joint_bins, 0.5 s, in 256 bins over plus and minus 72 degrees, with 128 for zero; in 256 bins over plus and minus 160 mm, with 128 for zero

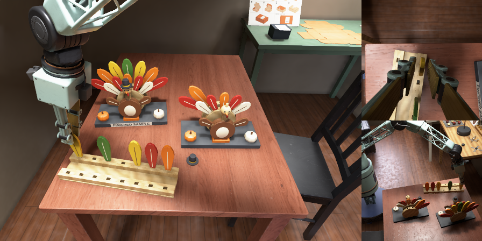R joints 29 50 71 7 45 -25, 950 -477 136, 26 -4 -97, -15 -99 0, 27. Torso joints 6. Base. Camera 608 4 616, 0 -76 -65, -100 -1 2

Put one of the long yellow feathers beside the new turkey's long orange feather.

128 128 128 128 128 128 2 128 128 128 128
